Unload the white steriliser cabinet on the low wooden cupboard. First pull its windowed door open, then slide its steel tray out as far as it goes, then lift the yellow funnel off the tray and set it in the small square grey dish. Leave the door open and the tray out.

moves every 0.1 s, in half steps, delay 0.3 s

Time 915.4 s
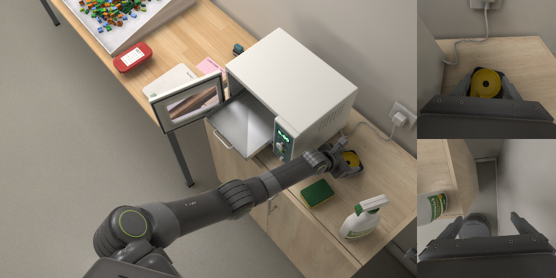C560 R609786302500600500562500422110e561758252 L583819401567567533544500410069e486760346

hold
L495490495
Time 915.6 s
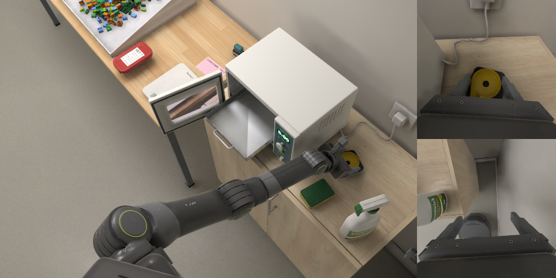C560 R609786302500600500562500422110e561758252 L583819401567567533544500410078e485760346

L491480492
L485468485
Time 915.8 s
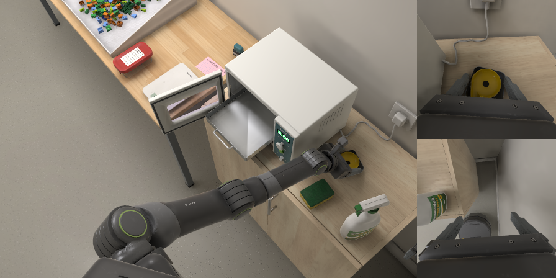C560 R609786302500600500562500422110e561758252 L583819401567567533544500410081e485760346

L478452479
L468438467
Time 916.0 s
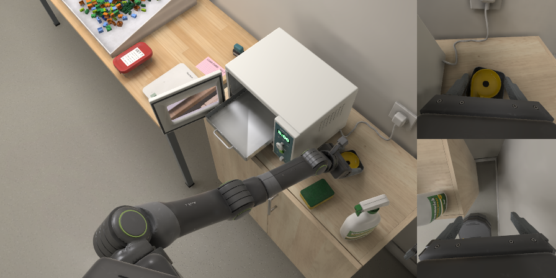C560 R609786302500600500562500422110e561758252 L583818401567567533544500410081e484762346

L458428457
L456430456
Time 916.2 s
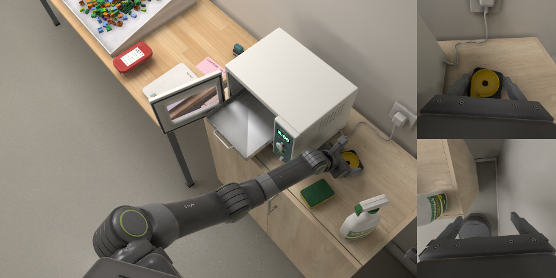C560 R609786302500600500562500422110e561758252 L581814399567567533544500410081e480767343

L461438459
L472454466
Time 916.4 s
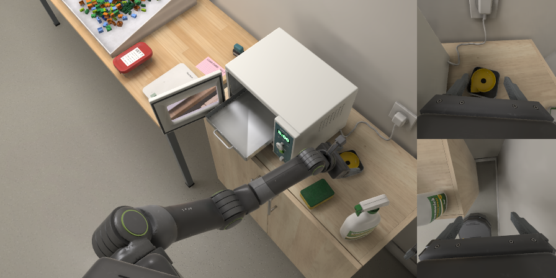C560 R609786302500600500562500422110e561758252 L577807395567567533545500410081e475773339

L480470478
L488484487
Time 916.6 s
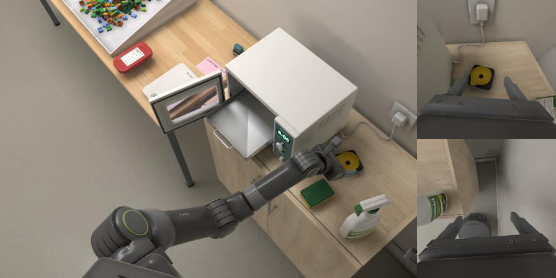C560 R609786301500600500562500422110e561758253 L572799391567567533545500411081e472777336

hold
hold
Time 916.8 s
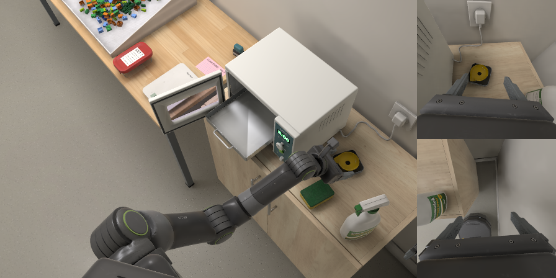C560 R609786301500600500562500422110e561758253 L570794387567567533545500411081e471778333

hold
hold
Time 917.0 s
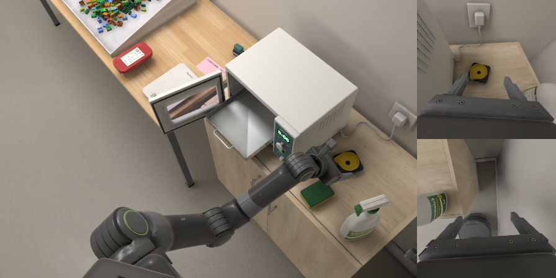C560 R609786302500600500562500422110e561758253 L569793386567567533545500411081e471778333

L500498500
L502498502
hold
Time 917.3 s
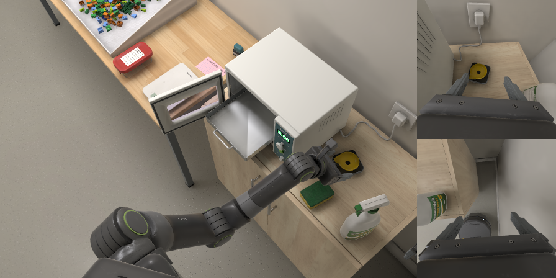C560 R609786302500600500562500422110e561758253 L569793386567567533545500411081e471778333

hold
hold
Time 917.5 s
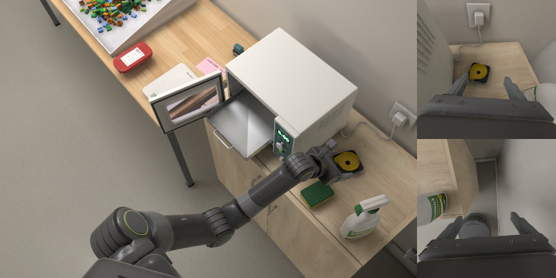C560 R609786302500600500562500422110e561758253 L569793387567567533545500411081e471778333

hold
hold
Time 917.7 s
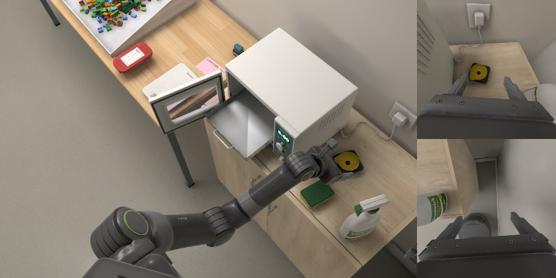C560 R609786302500600500562500422110e561758253 L569793387567567533545500411081e471778334

hold
hold
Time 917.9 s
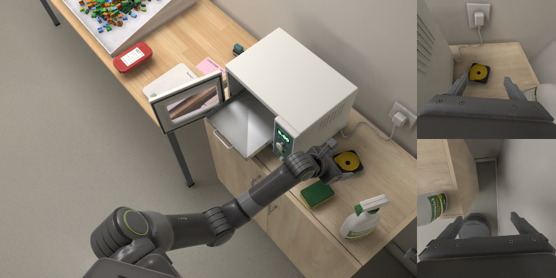C560 R609786302500600500562500422110e561758253 L569793387567567533545500411081e471778334

hold
hold
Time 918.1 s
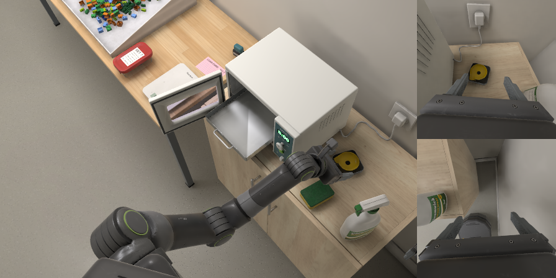C560 R609786302500600500562500422110e561758253 L569793387567567533545500411081e471778333

hold
hold
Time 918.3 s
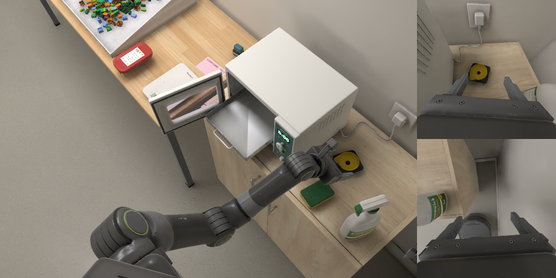C560 R609786302500600500562500422110e561758253 L569793387567567533545500411081e471778333

done
